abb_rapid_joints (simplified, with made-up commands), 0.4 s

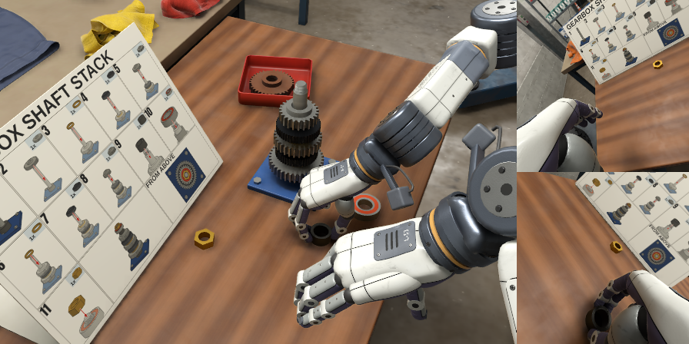R joints 72 40 -84 104 -137 69 -116, 592 -125 752, 0 1 -100, 99 11 0, 25, tips 15 26 124, 24 67 126, 6 66 125, -9 40 60, -21 40 54. L joints 75 36 -58 115 52 -102 63, 543 121 929, 0 0 -100, -100 0 0, 96, tips 15 12 123, 21 -106 124, 4 -106 125, -13 -107 122, -28 -104 102. Torso joints 547. Base. Camera 600 469 1435, 11 -72 -69, -99 -16 0
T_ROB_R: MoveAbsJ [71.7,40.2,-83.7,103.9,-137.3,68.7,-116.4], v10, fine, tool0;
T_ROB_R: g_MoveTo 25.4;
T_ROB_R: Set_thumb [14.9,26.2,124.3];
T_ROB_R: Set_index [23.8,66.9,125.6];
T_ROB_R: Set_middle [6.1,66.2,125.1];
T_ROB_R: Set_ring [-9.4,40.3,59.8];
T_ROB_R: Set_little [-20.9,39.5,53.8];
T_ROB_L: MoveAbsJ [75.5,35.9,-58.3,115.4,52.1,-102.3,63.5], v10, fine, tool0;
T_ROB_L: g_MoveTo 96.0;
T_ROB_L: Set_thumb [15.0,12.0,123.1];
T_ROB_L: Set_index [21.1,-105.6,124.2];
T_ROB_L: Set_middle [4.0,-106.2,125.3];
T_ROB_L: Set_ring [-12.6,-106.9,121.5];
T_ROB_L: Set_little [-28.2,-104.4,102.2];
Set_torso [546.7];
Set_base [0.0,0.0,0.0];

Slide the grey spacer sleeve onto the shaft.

T_ROB_R: MoveAbsJ [73.4,40.4,-82.8,104.8,-135.3,70.6,-116.8], v40, fine, tool0;
T_ROB_R: g_MoveTo 10.5;
T_ROB_R: Set_thumb [16.7,46.0,119.1];
T_ROB_R: Set_index [22.1,55.4,122.6];
T_ROB_R: Set_middle [6.0,57.1,122.0];
T_ROB_R: Set_ring [-9.5,41.3,57.3];
T_ROB_R: Set_little [-21.1,40.9,51.8];
T_ROB_L: MoveAbsJ [75.4,36.0,-58.3,115.4,52.1,-102.4,63.5], v10, fine, tool0;
